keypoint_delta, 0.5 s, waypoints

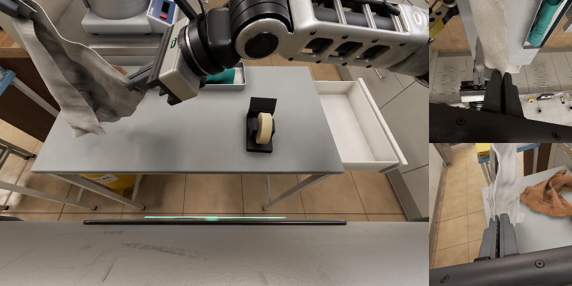R -132 215 227, -86 50 8, 8 -2 100, 2. L -265 116 267, 63 77 11, 11 -23 97, 3. Base. Head 0 62. Camera 1253, 0 88 47, 100 0 0

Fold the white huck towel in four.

R519469500531542497529542488 L506527489510493494510492485 E501500
